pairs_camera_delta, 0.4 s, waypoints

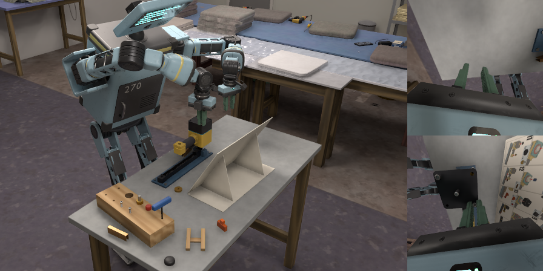R -7 -58 1852, -1 87 48, 89 22 -39, 9. L 126 -142 2122, -1 88 48, -82 27 -51, 29. Base. Camera 1042, 2 -88 -48

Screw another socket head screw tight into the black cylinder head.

R: position x=+0 y=-2 z=-1 rotation rx=+0.0 ry=+13.8 rz=+8.1 grip=-9 | L: position x=+0 y=+0 z=+0 | base forward=+0 left=+0 turn_left=+0.0
